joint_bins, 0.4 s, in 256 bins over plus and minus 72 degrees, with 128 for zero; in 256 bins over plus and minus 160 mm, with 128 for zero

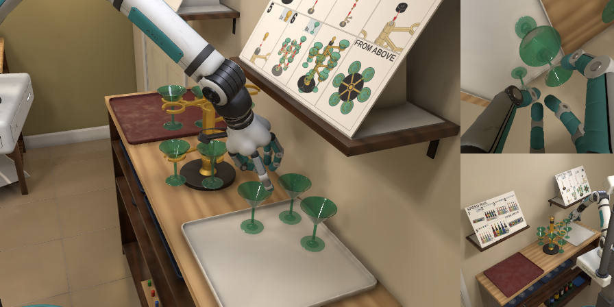R joints 26 40 90 36 36 -64, 705 -218 1070, 44 17 -88, 87 16 46, 13, tips 0 -6 146, 58 -19 147, 11 15 147, -11 15 147, -58 -19 147. Torso joints 808. Base. Camera 417 -1045 1587, 21 85 -49, 97 -23 4

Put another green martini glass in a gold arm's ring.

136 155 95 153 142 86 22 128 128 128 128 128 128 128 128 128 128 128 128 128 128 128 128 128 128 128
